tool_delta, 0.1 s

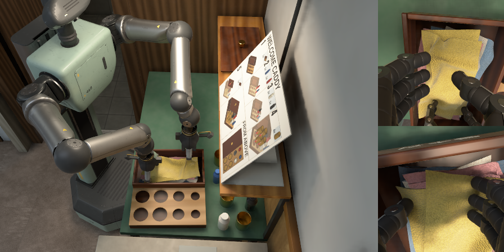R -170 1230 723, 1 100 9, 6 -9 99, 68, tips 0 -44 145, 23 44 147, 0 41 147, -23 41 147. L -3 1138 759, -1 100 0, 0 0 -100, 26, tips 0 22 145, 23 -21 147, 0 -21 147, -23 -21 146. Base. Camera 2065, 0 78 62, 100 0 0

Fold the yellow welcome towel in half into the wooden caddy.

R500501501500500500508t500492500i500504500m500501500r500501500 L500500500500500500501t500500500i500500500m500500500r500500500 B500500500
